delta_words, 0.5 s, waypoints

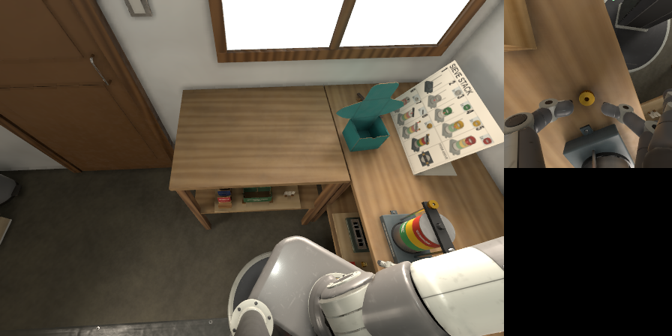R 548 847 -7, 0 100 0, -89 0 45, 43, tips 0 -35 158, 30 124 157, 0 32 160, -30 124 158. Base. Camera 874, 0 88 48, 100 0 0

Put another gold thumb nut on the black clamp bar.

R left 4 down 14 near 5 tipaway 0 close 17t500507500i500499501m500490500r500500500 B500500500
